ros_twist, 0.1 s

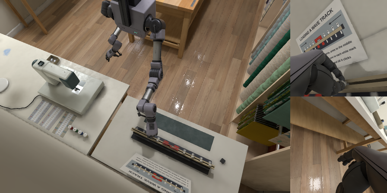R 105 -268 797, -30 -14 -94, 75 -65 -14, 96, tips 15 -12 123, 26 105 124, 5 106 125, -16 106 122, -40 102 103. L 680 515 981, 14 11 -98, -84 -51 -17, 0, tips 15 -40 124, 21 -53 126, 5 -45 63, -12 -43 55, -28 -40 51. Base. Camera 953 710 2207, -38 -28 -88, -51 86 -5

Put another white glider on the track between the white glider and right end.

right_twist: {linear: {x: 0.000, y: 0.000, z: 0.000}, angular: {x: 0.00, y: 0.00, z: 0.00}}
right_gripper: {position: 0.096}
right_thumb: {thumb_x: 0.000, thumb_y: 0.000, thumb_z: 0.000}
right_index: {index_x: 0.000, index_y: 0.000, index_z: 0.000}
right_middle: {middle_x: 0.000, middle_y: 0.000, middle_z: 0.000}
right_ring: {ring_x: 0.000, ring_y: 0.000, ring_z: 0.000}
right_little: {little_x: 0.000, little_y: 0.000, little_z: 0.000}
left_twist: {linear: {x: 0.000, y: 0.000, z: 0.000}, angular: {x: -0.02, y: -0.03, z: -0.13}}
left_gripper: {position: 0.000}
left_thumb: {thumb_x: -0.004, thumb_y: 0.015, thumb_z: 0.005}
left_index: {index_x: 0.000, index_y: -0.021, index_z: 0.005}
left_middle: {middle_x: 0.000, middle_y: 0.000, middle_z: 0.000}
left_ring: {ring_x: 0.000, ring_y: 0.000, ring_z: 0.000}
left_little: {little_x: 0.000, little_y: 0.000, little_z: 0.000}
cmd_vel: {linear: {x: 0.000, y: 0.000}, angular: {z: 0.00}}
